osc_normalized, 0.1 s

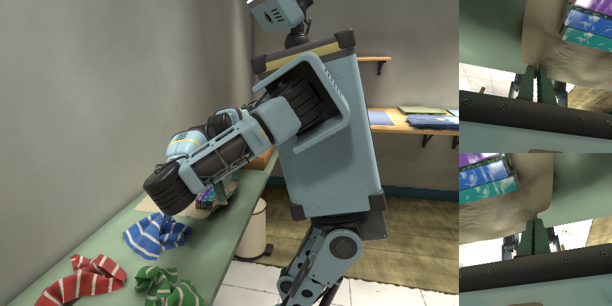R 270 -89 72, -27 1 -96, 0 -100 -1, 2. L 272 78 74, -27 0 -96, 0 -100 0, 8. Base. Camera -40 988 548, 28 -90 -32, -96 -28 -3

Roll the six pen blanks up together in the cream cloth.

[0.021, -0.001, 0.016, -0.004, 0.033, 0.001, 0.96, 0.026, -0.001, 0.016, -0.004, 0.031, 0.000, 0.90, 0.000, 0.000, 0.000]
